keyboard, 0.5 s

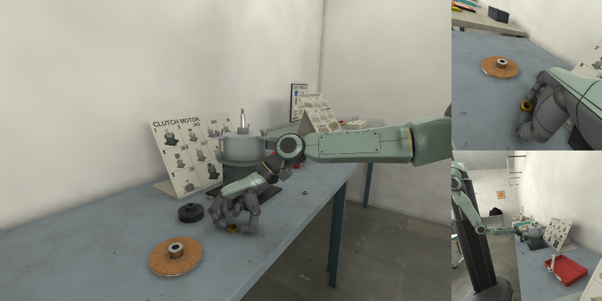R 4 338 488, -16 96 -22, -96 -10 27, 18, tips 23 31 127, 23 82 131, 8 53 78, -13 50 69. Base. Camera 337, -1 24 97, 100 4 0

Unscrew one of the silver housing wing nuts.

> r35 thumb 0 4 -1 middle 0 1 8 ring 0 -1 7
